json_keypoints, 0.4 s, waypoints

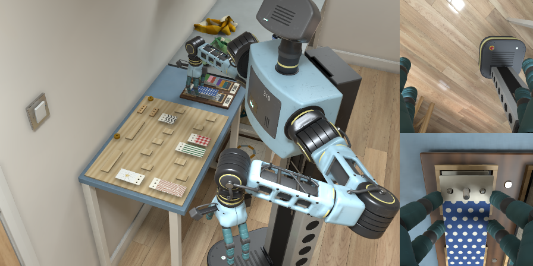R 89 -646 41, -2 0 -100, -65 -76 1, 45, tips 18 -30 130, 19 31 131, -19 30 131, -19 -31 131. L 384 369 397, 0 0 -100, 0 -100 0, 112, tips 19 66 131, 19 -66 131, -19 -66 131, -19 66 131. Base. Camera 676 936 1288, -27 -69 -67, -94 35 2
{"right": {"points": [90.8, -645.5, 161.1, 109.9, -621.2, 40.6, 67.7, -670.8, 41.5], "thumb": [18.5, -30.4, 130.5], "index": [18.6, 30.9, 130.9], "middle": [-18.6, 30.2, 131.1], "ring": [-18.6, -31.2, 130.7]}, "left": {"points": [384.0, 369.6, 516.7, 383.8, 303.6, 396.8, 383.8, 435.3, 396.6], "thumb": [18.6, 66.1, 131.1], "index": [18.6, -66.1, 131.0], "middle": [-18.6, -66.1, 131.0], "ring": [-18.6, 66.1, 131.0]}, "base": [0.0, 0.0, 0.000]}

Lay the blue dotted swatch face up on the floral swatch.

{"right": {"points": [90.4, -646.6, 152.1, 111.1, -620.7, 31.9, 67.4, -672.1, 32.2], "thumb": [18.5, -32.9, 130.4], "index": [18.6, 33.0, 130.9], "middle": [-18.6, 32.3, 131.1], "ring": [-18.6, -33.5, 130.7]}, "left": {"points": [383.7, 369.1, 516.9, 383.5, 303.1, 397.0, 383.5, 434.8, 396.9]}, "base": [0.0, 0.2, 0.000]}
